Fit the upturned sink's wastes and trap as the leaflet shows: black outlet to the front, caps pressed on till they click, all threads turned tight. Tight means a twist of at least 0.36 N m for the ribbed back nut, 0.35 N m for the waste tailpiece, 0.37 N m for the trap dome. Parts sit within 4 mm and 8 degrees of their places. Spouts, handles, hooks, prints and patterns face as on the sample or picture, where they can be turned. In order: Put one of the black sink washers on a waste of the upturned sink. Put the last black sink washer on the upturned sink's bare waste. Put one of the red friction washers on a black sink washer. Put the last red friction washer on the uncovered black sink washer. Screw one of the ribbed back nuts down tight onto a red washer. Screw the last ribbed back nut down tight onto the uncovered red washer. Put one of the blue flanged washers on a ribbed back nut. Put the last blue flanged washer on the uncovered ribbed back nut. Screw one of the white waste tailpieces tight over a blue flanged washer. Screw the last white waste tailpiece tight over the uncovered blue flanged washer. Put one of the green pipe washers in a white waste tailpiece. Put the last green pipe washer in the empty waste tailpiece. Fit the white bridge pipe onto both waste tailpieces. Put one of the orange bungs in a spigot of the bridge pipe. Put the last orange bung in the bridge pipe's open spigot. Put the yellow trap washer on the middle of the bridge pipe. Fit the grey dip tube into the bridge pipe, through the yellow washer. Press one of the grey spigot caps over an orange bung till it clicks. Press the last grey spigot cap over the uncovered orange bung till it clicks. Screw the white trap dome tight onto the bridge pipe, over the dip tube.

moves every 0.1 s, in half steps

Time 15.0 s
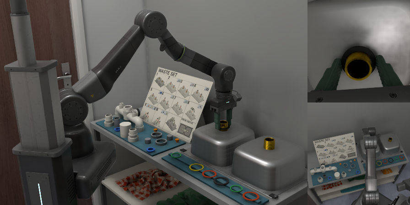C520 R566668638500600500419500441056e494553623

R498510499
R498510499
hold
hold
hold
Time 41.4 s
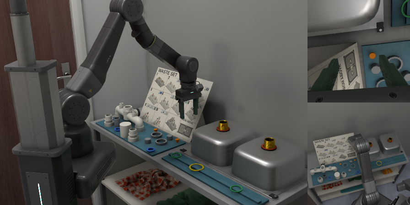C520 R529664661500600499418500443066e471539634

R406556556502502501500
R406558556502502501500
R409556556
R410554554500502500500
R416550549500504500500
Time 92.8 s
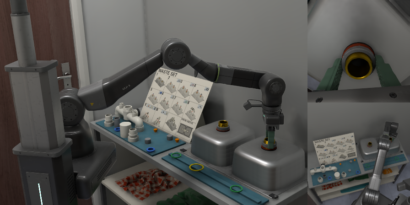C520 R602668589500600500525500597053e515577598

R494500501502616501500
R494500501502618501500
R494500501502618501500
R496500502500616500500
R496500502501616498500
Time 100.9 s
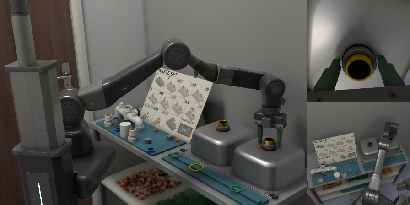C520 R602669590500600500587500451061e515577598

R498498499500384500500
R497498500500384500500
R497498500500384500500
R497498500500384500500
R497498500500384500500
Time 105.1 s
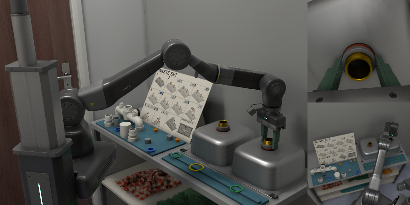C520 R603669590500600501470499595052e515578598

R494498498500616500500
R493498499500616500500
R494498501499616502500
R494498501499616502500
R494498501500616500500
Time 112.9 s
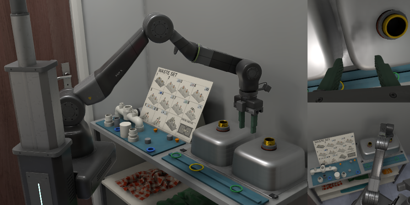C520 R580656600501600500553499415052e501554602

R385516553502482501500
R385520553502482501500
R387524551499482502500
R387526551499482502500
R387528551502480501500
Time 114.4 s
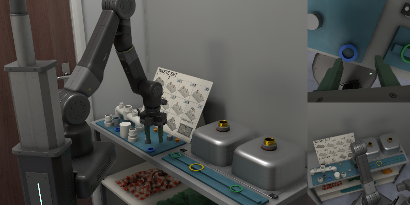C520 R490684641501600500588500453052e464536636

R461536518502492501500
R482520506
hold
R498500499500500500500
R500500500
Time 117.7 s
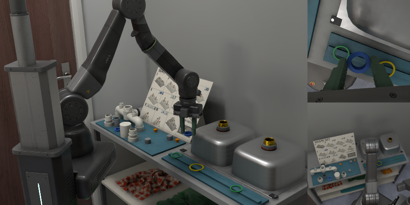C520 R531668623500600501589501455038e475534617

R613470446
R613472446
R613472446
R613472446
R615474447
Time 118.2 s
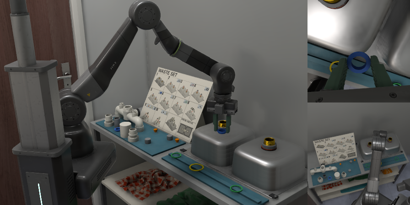C520 R564660607500600500589501455038e489542607

R615476447
R614478445
R613482446
R609490451
R598500455
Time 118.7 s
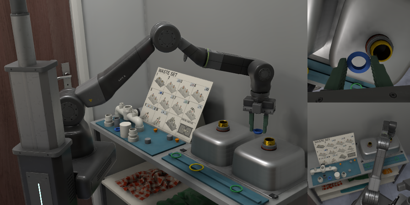C520 R595656593499600500589501455038e507562600

R566514468
R532524485
R511514496
hold
hold
hold
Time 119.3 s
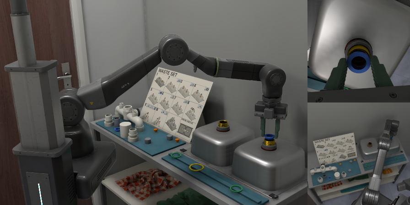C520 R602660590500600500589500455038e513573598

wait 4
R497502500
R497506500
R497508500
R497510500
R497508500
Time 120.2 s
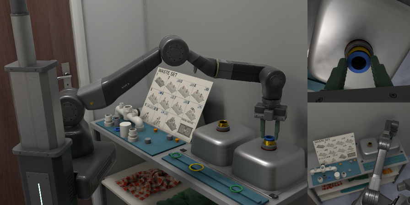C520 R602662590500600500589500455038e514574598

R499504502
hold
hold
R497498500500500500512
hold
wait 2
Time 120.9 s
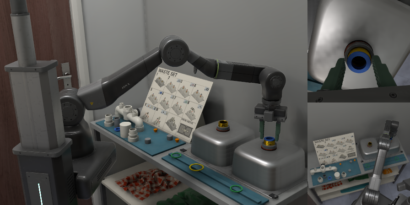C520 R602662590500600500589500455050e514575598

hold
hold
hold
R492484504500498500500
R481464511500496500500
R454458533500494500503
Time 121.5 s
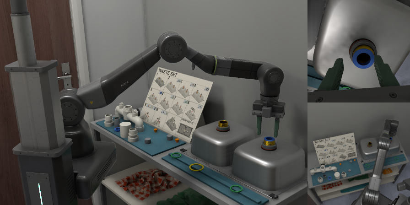C520 R599658592500600500590500457050e512571598

R424466555500490500500
R403478569500486500500
R395488576500486500500
R394496577500486500500
R393502576500484500500
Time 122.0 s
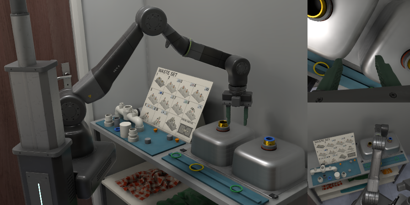C520 R572654612501600500595499469053e495548607

R393504576500484500500
R393506576502484501500
R394508577500484503500
R395510576499484502500
R395512576500484500500
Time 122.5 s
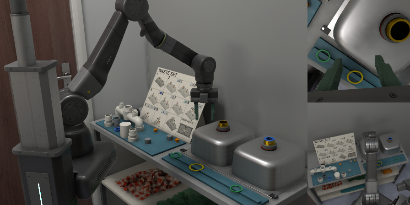C520 R543657633500600499599499484053e478536617

R393512576502484501500
R393512576502484501500
R394514574500484500500
R394514574500482500500
R395514576502482501500
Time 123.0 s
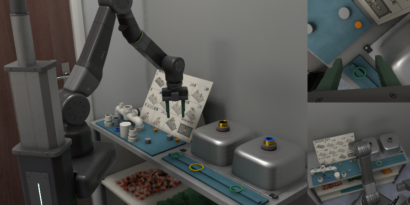C520 R513661655501600500600499501053e462531628

R395514576502484501500
R395514576502484501500
R393514576502484501500
R394514574500484500500
R395516576500484500500
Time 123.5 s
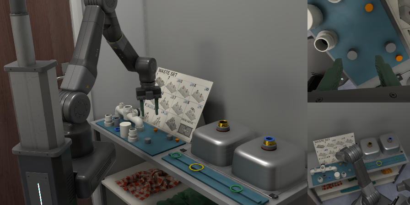C520 R484665676501600499599499516053e447530639

R394516577502484501500
R394514577502486501500
R395514576502486501500
R398514575502486501500
R402514573500486503500
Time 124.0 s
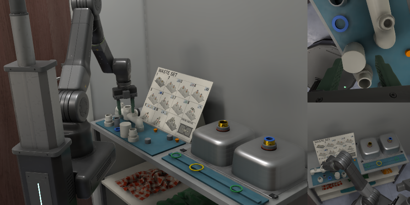C520 R455670697501600500595499530053e431533651

R420512560500490503500
R444508540502492501500
R470502522
R491500508
hold
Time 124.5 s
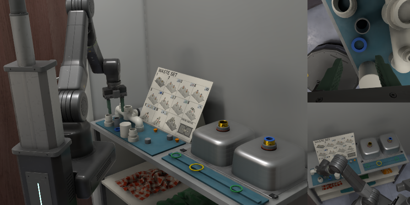C520 R445671705500600500594500535053e423537657

hold
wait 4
R501498496
hold
hold
R500500500
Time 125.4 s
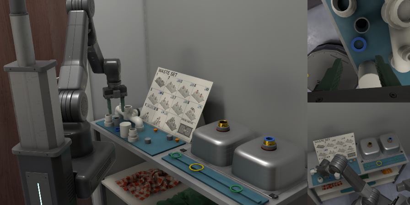C520 R445671705500600500594500535053e424536656

R500504500
R500518500
R500532497
R498538499
R498540499
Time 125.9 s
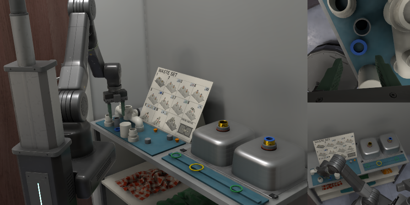C520 R445678705500600500594500535053e424540661

R500542500
R501540498
R500536500
R500528500
R500514497
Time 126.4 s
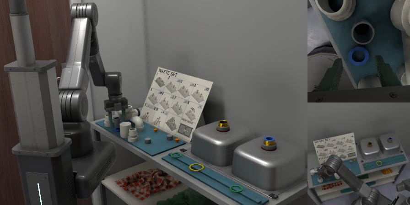C520 R445688705500600500594500535053e425547668

R500502497
hold
hold
R500510500
R500520500
R498522499
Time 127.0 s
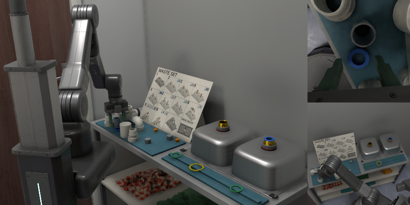C520 R445691705500600500594500535053e425549670

R498518499
R500512497
R501506498500500500478
hold
hold
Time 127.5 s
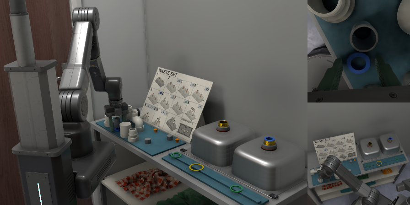C520 R445694705500600500594500535053e425552672

hold
hold
hold
R500494497
R500474497
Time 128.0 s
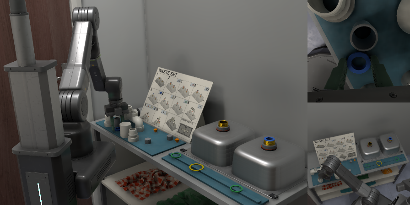C520 R445693705500600500594500535038e425551671

R504450495
R519424489
R537410478
R560412466
R577422456
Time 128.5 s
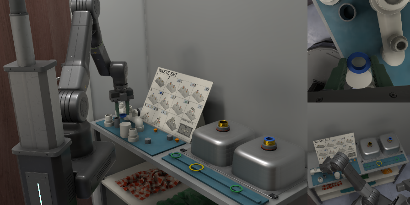C520 R455672700500600501594500535038e429537657

R589434448
R597446444
R601458442
R604468442
R604474442
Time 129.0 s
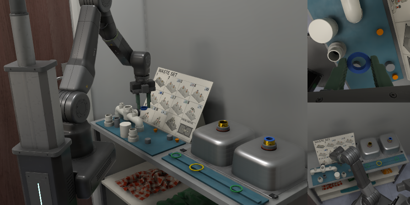C520 R483660684499600500594501535038e442530642

R607478441
R606482438
R606486438
R605488440
R605490440
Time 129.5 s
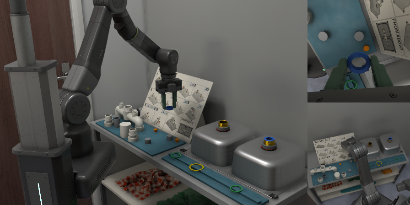C520 R513655668499600500594500535038e456530633

R606490438
R606490438
R605492440
R605496440
R605498440
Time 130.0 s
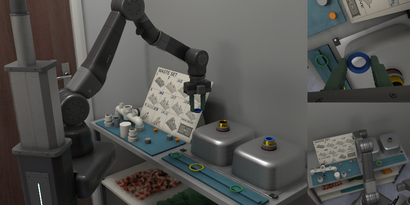C520 R543654651499600500594501535038e473537627

R605500440
R598506442
R585514450
R556524467
R528528484
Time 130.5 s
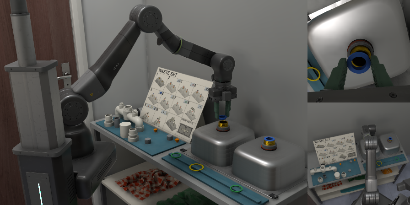C520 R566658638499600500594501535038e489548622

R508516493
hold
R497498500
hold
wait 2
R496498499
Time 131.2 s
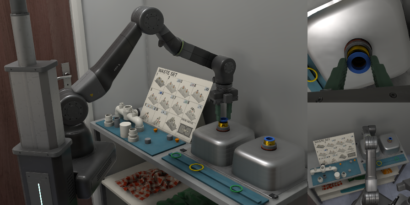C520 R566660638500600500594500535038e491549622

hold
hold
hold
R497500500
R497504500
R497508500
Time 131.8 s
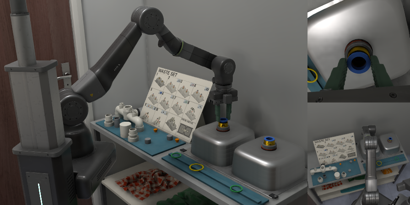C520 R566661638500600500594500535038e491549622

R497510498
R497508498
hold
hold
R497498500500500500512
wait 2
